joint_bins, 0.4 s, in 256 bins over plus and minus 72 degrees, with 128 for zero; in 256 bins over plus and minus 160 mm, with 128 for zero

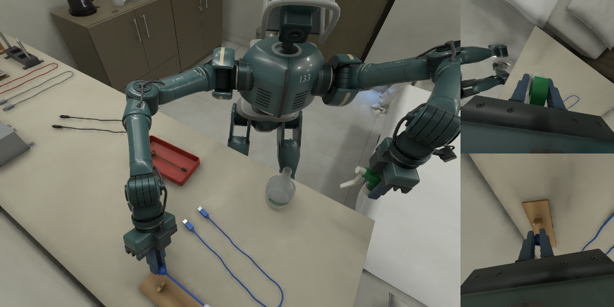R joints 104 43 -107 65 -84 59 -38, 674 -325 86, 49 8 -87, -77 51 -39, 11. L joints 136 28 -126 80 -49 90 118, 496 188 216, -1 1 -100, 98 -18 -1, 33. Torso joints 245. Base. Camera 815 -160 704, -63 -1 -77, -5 100 3

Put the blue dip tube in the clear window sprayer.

134 140 138 156 139 129 151 14 128 128 128 128 128 128 128 1 128 128 128 128
